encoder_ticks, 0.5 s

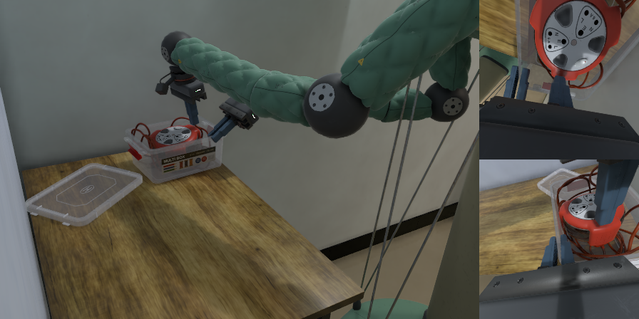R joints -14 -4 8 111 38 -55 129, 625 -197 862, 72 42 -56, 51 -86 0, 8. L joints 37 -4 -57 71 40 -96 90, 682 -254 888, -17 -11 -98, 55 -83 0, 0. Torso joints 946. Camera 657 898 1326, -8 -90 -44, -100 8 3
1889,1999,2136,3310,2475,1428,3520,8,2469,2000,1400,2858,2505,959,3069,0,946

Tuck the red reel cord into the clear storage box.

1890,2000,2136,3310,2478,1426,3520,7,2471,1992,1399,2838,2503,970,3063,0,946
